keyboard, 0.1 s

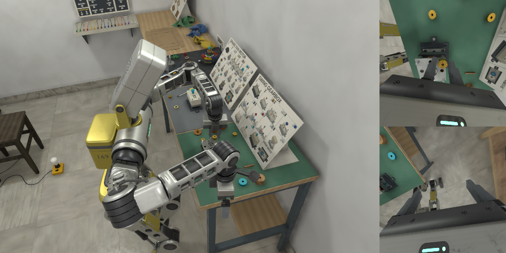R 69 763 497, 0 100 0, 0 0 -100, 110. L 74 926 947, 0 100 0, 100 0 1, 29. Base. Camera 1055, -3 67 74, 100 5 0

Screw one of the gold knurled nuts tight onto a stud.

L> x29
